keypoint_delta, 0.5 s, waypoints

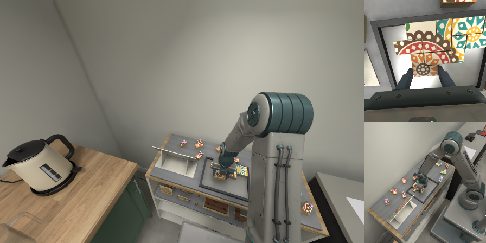R 216 706 400, 0 100 0, 95 0 -31, 58. Base. Camera 1555, 0 62 78, 100 0 0

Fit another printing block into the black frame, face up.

R500501500485500505514500496 B500500500
